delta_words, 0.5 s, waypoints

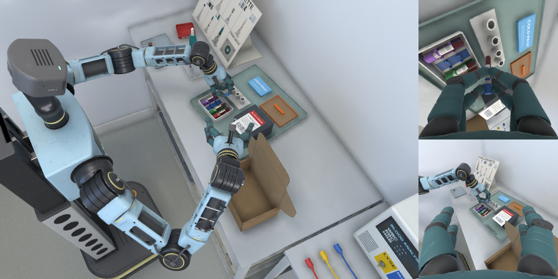R 58 845 543, 7 39 92, 99 6 -10, 112, tips 19 -66 131, 19 66 131, -19 66 131, -19 -66 131. L 65 1064 871, 45 89 -3, 87 -44 22, 0, tips 19 6 130, 19 -7 130, -19 -13 131, -19 14 131. Base. Camera 1174, 0 86 51, 100 0 0

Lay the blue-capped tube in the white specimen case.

R right 0 L left 40 down 19 near 7 tipaway 30 cw 37 tipleft 7 open 1t500498499i500503499m500507497r500494498 B500500500
